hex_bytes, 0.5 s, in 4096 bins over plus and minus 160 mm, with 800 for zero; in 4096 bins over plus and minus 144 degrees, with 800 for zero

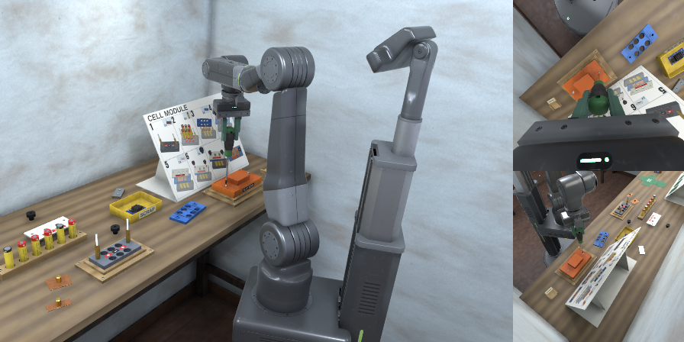R -41 547 1460, 0 100 0, -92 0 -39, 31. Base. Camera 1587, 3 41 91, 100 -8 0

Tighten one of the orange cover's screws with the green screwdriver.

7E47F07FE7FD7FF496CDF800800800
